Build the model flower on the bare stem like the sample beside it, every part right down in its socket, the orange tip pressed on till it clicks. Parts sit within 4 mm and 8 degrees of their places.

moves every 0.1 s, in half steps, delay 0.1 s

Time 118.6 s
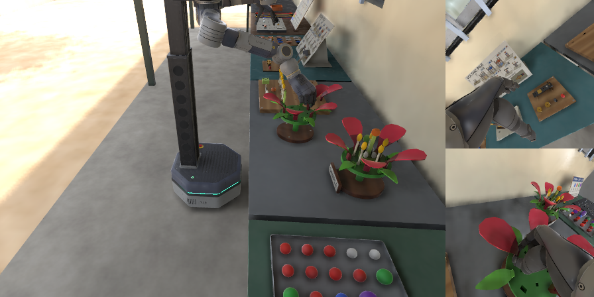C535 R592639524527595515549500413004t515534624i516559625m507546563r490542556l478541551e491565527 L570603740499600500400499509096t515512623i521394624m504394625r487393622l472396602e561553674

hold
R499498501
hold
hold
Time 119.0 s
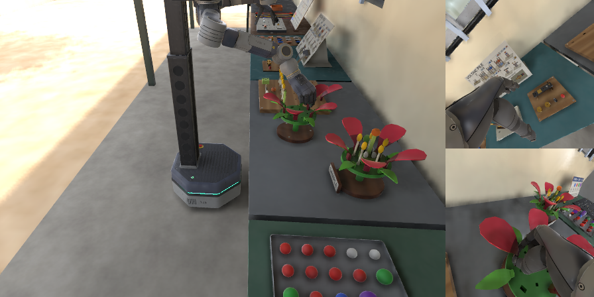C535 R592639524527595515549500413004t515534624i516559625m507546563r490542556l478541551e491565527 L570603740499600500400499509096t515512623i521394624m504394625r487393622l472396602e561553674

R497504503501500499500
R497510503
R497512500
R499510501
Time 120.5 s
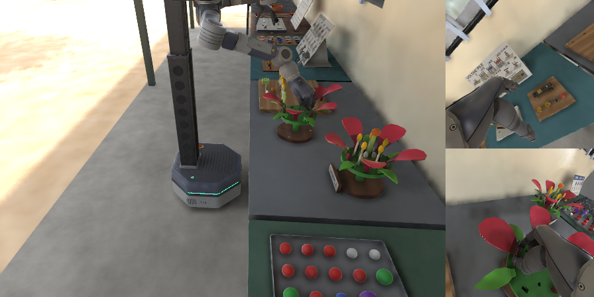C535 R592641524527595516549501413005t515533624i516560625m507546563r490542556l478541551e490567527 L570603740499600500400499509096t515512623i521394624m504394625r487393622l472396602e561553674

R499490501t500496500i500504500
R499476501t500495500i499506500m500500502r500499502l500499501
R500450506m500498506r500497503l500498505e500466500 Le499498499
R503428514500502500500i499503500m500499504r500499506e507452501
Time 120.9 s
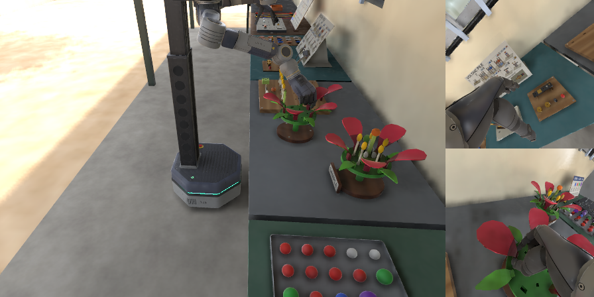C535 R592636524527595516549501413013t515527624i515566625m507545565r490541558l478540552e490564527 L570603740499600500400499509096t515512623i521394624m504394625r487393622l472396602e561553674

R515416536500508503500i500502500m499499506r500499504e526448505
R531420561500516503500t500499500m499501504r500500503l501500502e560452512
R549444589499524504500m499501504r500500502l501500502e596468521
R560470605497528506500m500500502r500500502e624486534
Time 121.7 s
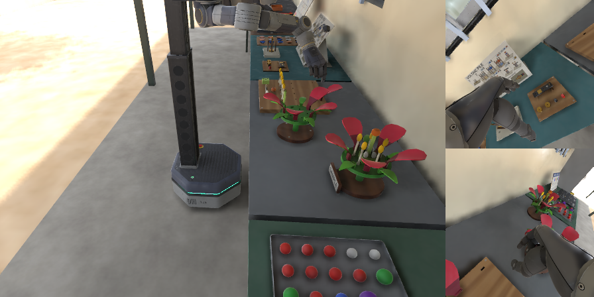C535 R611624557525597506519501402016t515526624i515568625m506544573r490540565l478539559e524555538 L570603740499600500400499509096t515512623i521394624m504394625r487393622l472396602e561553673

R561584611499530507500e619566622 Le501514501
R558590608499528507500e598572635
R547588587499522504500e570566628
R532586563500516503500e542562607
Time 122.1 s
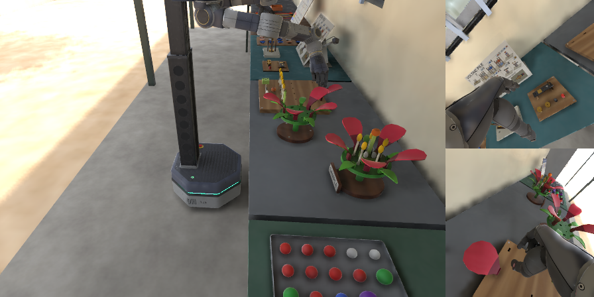C535 R625645582520598499495500400015t515526624i515568625m506544574r490540566l478539559e552572570 L570603740499600500400499509096t515512623i521394624m504394625r487393622l472396602e561554674

R514578532500508500500e520554573
R503566511e507544542
R500540500
R499520499
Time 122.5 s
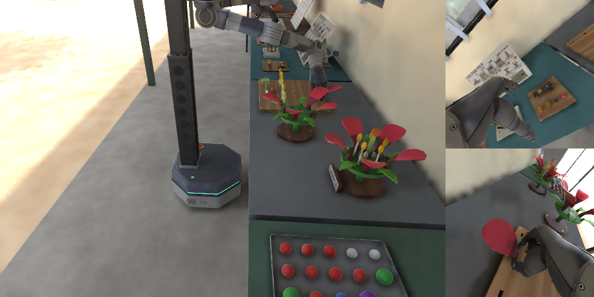C535 R627660586519598498492500400015t515526624i515568625m506544574r490540566l478539559e555581581 L570603740499600500400499509096t515512623i521394624m504394625r487393622l472396602e561554674

R499506499
hold
hold
hold
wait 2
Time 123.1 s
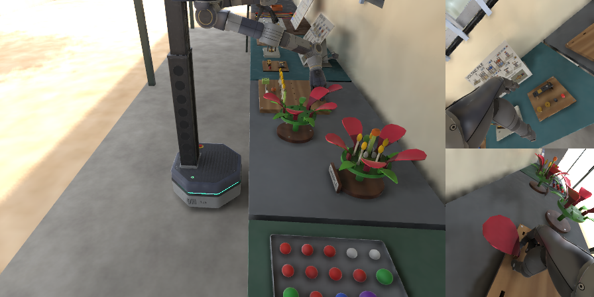C535 R627661586520598499492500400015t515526624i515568625m506544574r490540566l478539559e554582581 L570603740499600500400499509096t515512623i521394624m504394625r487393622l472396602e561554674

R497498497
hold
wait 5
R494500500t500505500i500495500
hold
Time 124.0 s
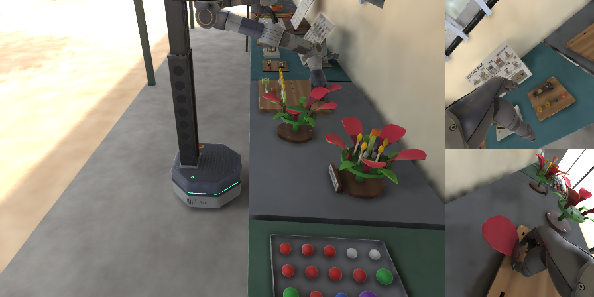C535 R627661586520598499492500400014t515527624i515567626m506544574r490540566l478539559e554582580 L570603740499600500400499509096t515512623i521394624m504394625r487393622l472396602e561554674

Ri500495500
R497500500t500504500i500495500
Rt500504500i500495500
Rt500499500i501494500
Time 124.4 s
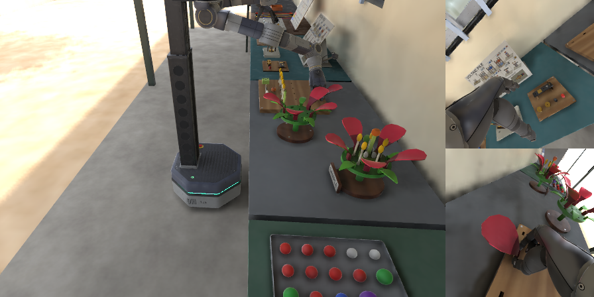C535 R627661586520598499492500400007t515531624i515562626m506544574r490540566l478539559e554582580 L570603740499600500400499509096t515512623i521394624m504394625r487393622l472396602e561554674

Rt500503499i500496499
Rt500508498i501493497m500499498r500500498l501500499
Rt501513496i501490496m500500497r500500497l501500497
R497496500m500500497r500500497
R497488500t501512497i502489497m500500497r500500497l501500497
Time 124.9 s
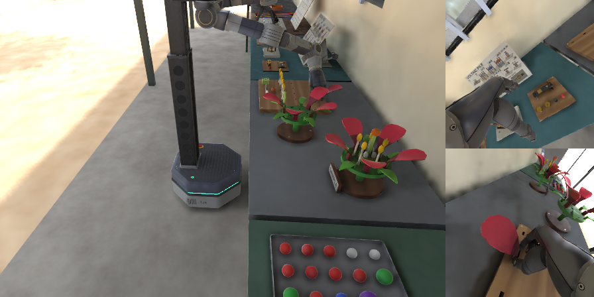C535 R627661586520598499492500400005t515532624i516560625m506544572r490540563l479539557e554582580 L570603740499600500400499509096t515512623i521394624m504394625r487393622l472396602e561554674

R497476500m500500497r500500497
R496452499m500500497r500500497l500500498
R496428496500498500500
R487412488500488500500m500500497r500501497l500500498e488444451
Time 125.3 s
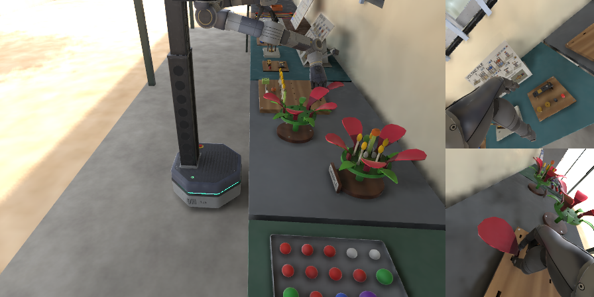C535 R627654586520598498492500400004t515533624i516559626m506544568r490540560l479539554e554579578 L570603740499600500400499509096t515512623i521394624m504394625r487393622l472396602e561554674

R475408474501476499500e473434423
R459412456500460497500e448434394
R447418442501448496500m500500497r499501498l500501499e422438381
R438434434503440497500e399446382
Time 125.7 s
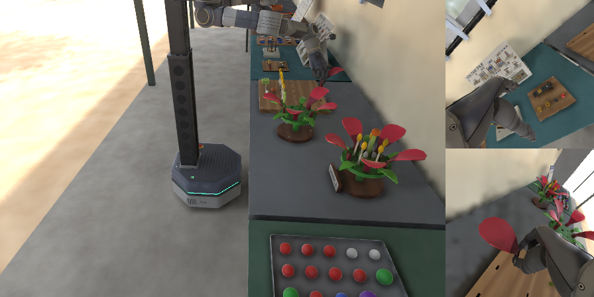C535 R621635579521598503515500401004t515533624i516559626m506544566r490541558l479539553e548566561 L570604740499600500400499509096t515512623i521394624m504394625r487393622l472396602e561554674

R437454433503434497500e381458393
R435480432503432497500i501490496m500501499r500502499l500501499e368474407
R437492433503434497500e364486426
R437498433504434498500e364490444
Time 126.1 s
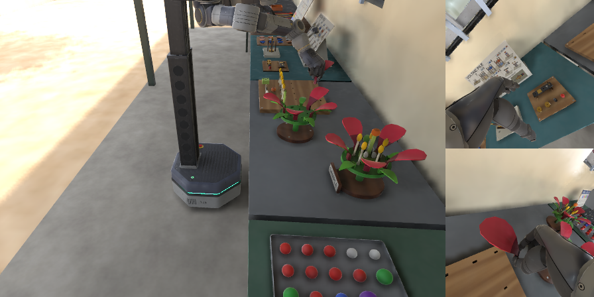C535 R606626562518597516565501424004t515533624i516559625m507545563r490543556l478541551e515555533 L570603740499600500400499509096t515512623i521394624m504394625r487393622l472396602e561554674

R438500434504434498500e377478465
R445500441503442497500e405476482
R457496452503452497500e427492490
R463498457503458497500e440524491
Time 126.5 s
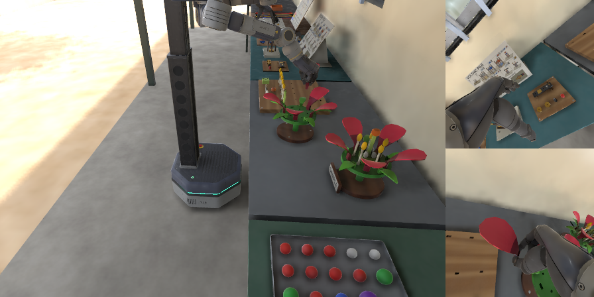C535 R595627551511596524589501454004t515533624i516559625m507545563r490543556l478541551e496552528 L570603740500600500400500509096t515512623i521394624m504394625r487393622l472396602e561554674

R463498457501458499500e439564489
R459498456503456500500e446594493
R457500455503452500500e460604501
R454508452503448500500e481602509
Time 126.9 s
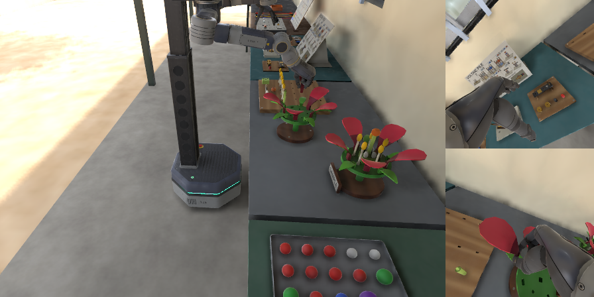C535 R586626541503596529599501484004t515533624i516558625m507545563r490543556l478541551e482563526 L570603740499600500400499509096t515512623i521394624m504394625r487393622l472396602e561554674

R451518449503446500500
R460532463503456500500
R475542480500470500500
R487536491
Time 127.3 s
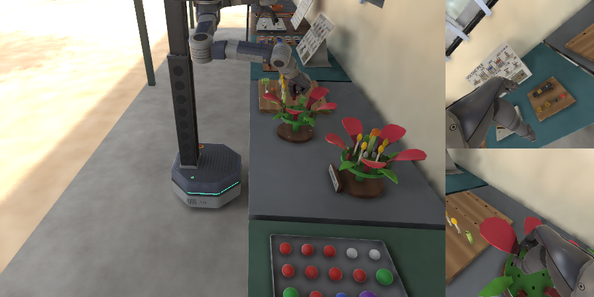C535 R577633531493595531598501520004t515533624i516558625m507545563r490543556l478541551e481582529 L570603740499600500400499509096t515512623i521394624m504394625r487393622l472396602e561554674

R494522497
R497508500500498500500
hold
R500498503
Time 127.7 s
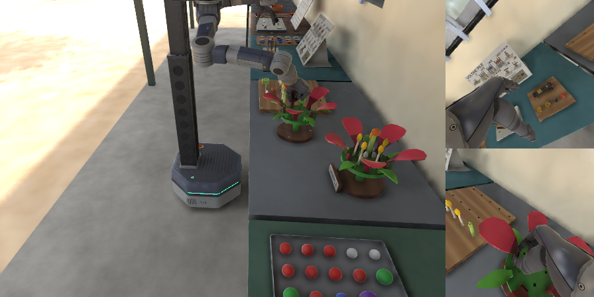C535 R576636530492595531597501522004t515533624i516558625m507545563r490543556l478541551e482584529 L570603740499600500400499509096t515512623i521394624m504394625r487393622l472396602e561554674

hold
hold
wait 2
R499498504
Rt502511496i501491497l500501500
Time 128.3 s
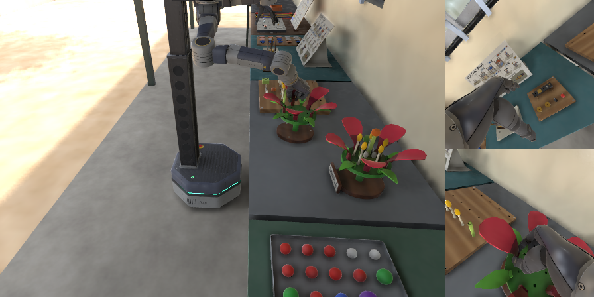C535 R577636530492595531597501522004t515533624i516558625m507545563r490543556l478541551e482584529 L570603740499600500400499509096t515512623i521394624m504394625r487393622l472396602e561554674

R497498503
hold
hold
hold
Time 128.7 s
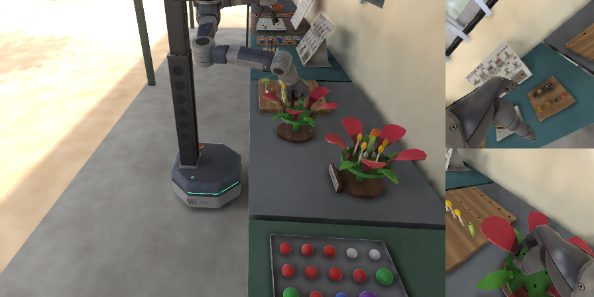C535 R577636530492595530597501522003t516534624i516559625m507545563r490543556l478542551e482584529 L570603740499600500400499509096t515512623i521394624m504394625r487393622l472396602e561554674

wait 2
R497500503
R497504503
R500506503t501509498
R500506503
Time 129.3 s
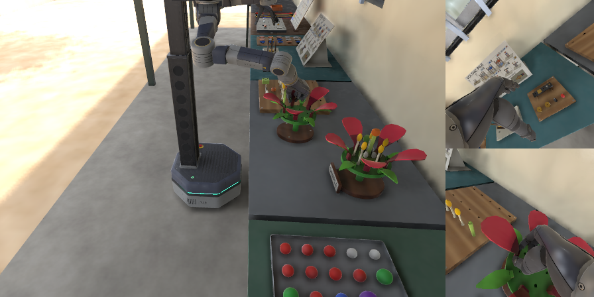C535 R577637530492595530597501522003t516534624i516559625m507545563r490543556l478542551e482584529 L570603740499600500400499509096t515512623i521394624m504394625r487393622l472396602e561554674

R497506503498502496500
R494506500500504492500e487508502
hold
hold
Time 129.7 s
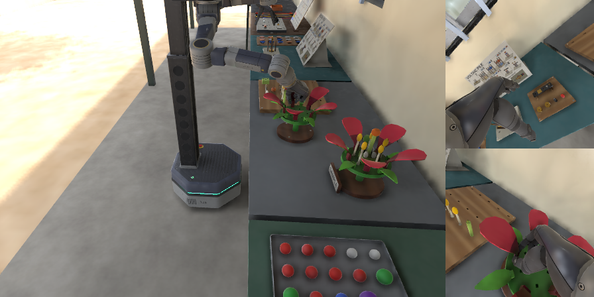C535 R577639530496595531598498521004t515534624i516559625m507545563r490543556l478542551e480586530 L570603740499600500400499509096t515512623i521394624m504394625r487393622l472396602e561554674

hold
hold
hold
R497498503
hold
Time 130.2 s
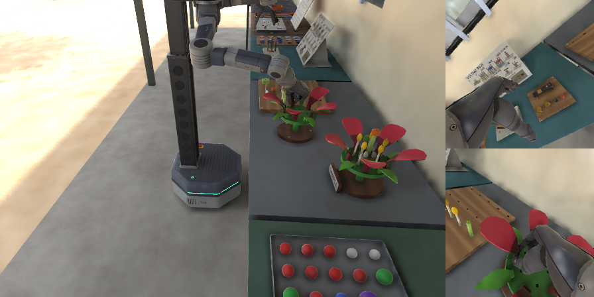C535 R577639530496595531598497521004t515534624i516559625m507545563r490543556l478542551e480586530 L570603740499600500400499509096t515512623i521394624m504394625r487393622l472396602e561554674

hold
hold
R499504501
R500510503500500503500
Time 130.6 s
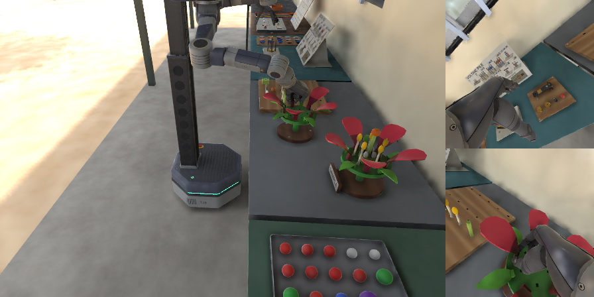C535 R577639530496595531598497521004t515534624i516559625m507545563r490543556l478542551e480586530 L570603740499600500400499509096t515512623i521394624m504394625r487393622l472396602e561554674

R500512503
R499508501500500503500
R497504503
hold
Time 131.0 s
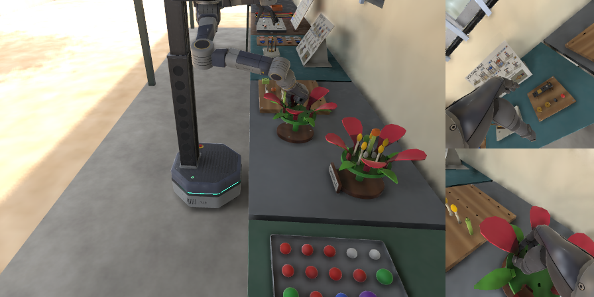C535 R577642530494595531598499521004t515534624i516559625m507545563r490543556l478542551e481586530 L570603740499600500400499509096t515512623i521394624m504394625r487393622l472396602e561554674

hold
hold
hold
hold
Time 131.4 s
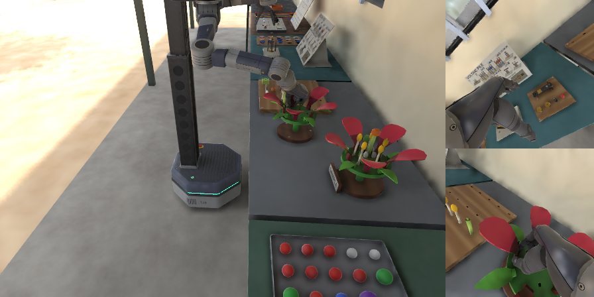C535 R577642530494595531598499521004t515534624i516559625m507545563r490543556l478542551e481587530 L570603740499600500400499509096t515512623i521394624m504394625r487393622l472396602e561554674

hold
R499496501t501505499i501495499
Rt500501500i500499500
Rt500499500i500501500
R497496503t500497500i500502500
R497488503t500496500i500504500
